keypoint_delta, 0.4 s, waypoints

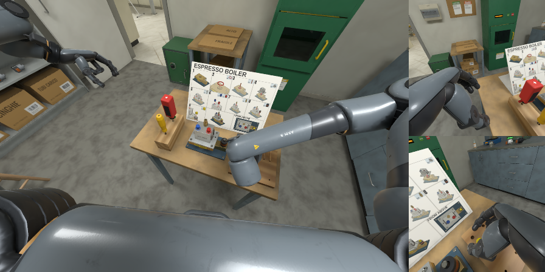R 163 511 291, -26 70 67, 96 20 17, 15, tips 17 24 123, 25 67 125, 6 44 74, -13 40 66. L -383 318 493, 48 87 -15, -30 0 -96, 61, tips 17 -8 124, 27 -85 125, 6 -86 124, -13 -40 67. Base. Head 5 56. Camera 1431, 0 83 56, 100 0 0

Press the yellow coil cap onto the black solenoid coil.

R514531472507503502516505498t500499501i500503501m500500500r500500500 L500500500498499495501499504t500500500i500500500r500499499 B500500500
